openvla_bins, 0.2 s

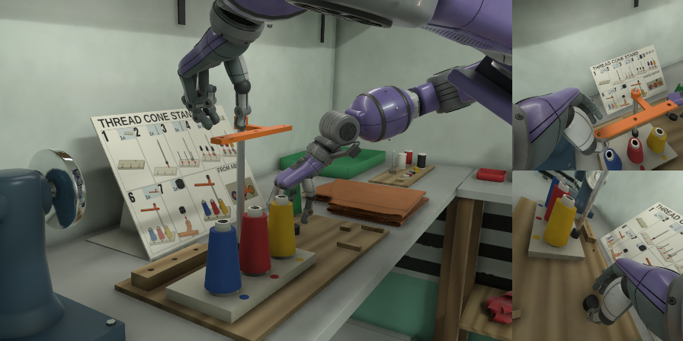R 81 105 1008, -1 98 22, -97 4 -26, 36, tips 15 21 124, 23 72 126, 6 72 125, -10 40 66. L -45 -73 655, 16 88 46, 83 13 -54, 35, tips 15 -22 124, 24 -72 125, 6 -72 125, -10 -40 66. Base. Camera 360, 1 -98 -21

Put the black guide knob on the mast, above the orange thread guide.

128 135 130 128 128 128 94 128 128 128 128 128 128 128 128 128 128 128 128 128 135 130 128 130 129 94 128 128 128 128 128 128 128 128 128 128 128 128 128 128 128
